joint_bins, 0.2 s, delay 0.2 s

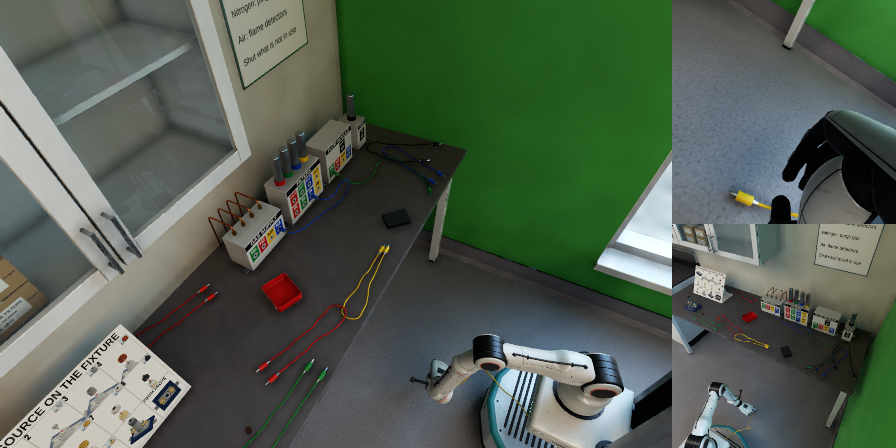R joints -20 75 94 -85 46 163, 567 33 98, 13 1 -99, 11 -99 0, 9, tips 24 45 155, 25 89 157, 9 62 106, -14 57 94, -30 56 85. Torso joints 108. Base. Camera 451 836 2049, 39 -55 -73, -86 -51 -7

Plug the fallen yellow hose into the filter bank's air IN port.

128 136 119 129 128 127 17 128 128 128 128 128 128 128 128 128 128 128 128 128 128 128 128 128 128 128
